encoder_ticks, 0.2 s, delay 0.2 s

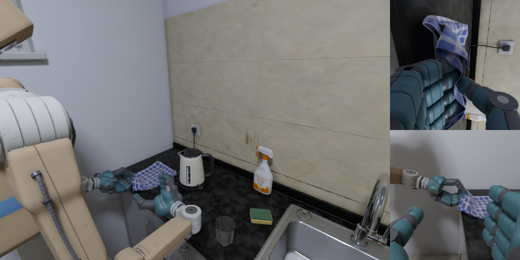R joints -4 11 86 99 -81 -7, 393 -68 975, 17 98 -7, 98 -18 0, 109, tips 0 -69 181, 43 66 184, 14 66 184, -14 66 184, -43 66 184. L joints -19 3 92 83 -14 97, 487 250 869, 94 -14 -31, 31 -4 95, 0, tips 0 17 180, 43 -5 183, 14 -5 183, -14 -5 183, -43 -5 183. Torso joints 675. Camera -59 -652 1515, 76 55 -34, 58 -81 -3
2004,2175,3025,3169,1122,1964,109,0,-69,181,43,66,184,14,66,184,-14,66,184,-43,66,184,1835,2078,3092,2991,1892,3150,0,0,17,180,43,-5,183,14,-5,183,-14,-5,183,-43,-5,183,675

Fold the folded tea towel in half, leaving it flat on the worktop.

2004,2175,3025,3169,1122,1964,110,0,-69,180,43,67,184,14,67,184,-14,67,184,-43,67,184,1879,2087,3164,2509,1815,3649,0,0,-11,166,43,6,178,14,7,178,-14,7,178,-43,6,178,675
